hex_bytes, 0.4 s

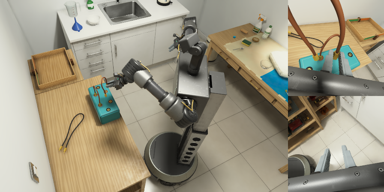R 314 1309 1641, -64 77 0, 0 0 100, 30. L -214 1121 980, -84 53 10, 11 -1 99, 15. Base. Camera 1428, 3 78 62, 100 -4 0

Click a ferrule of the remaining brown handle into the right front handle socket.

7FE804803800800800B91687BABAF77F580B81EFFF800800800
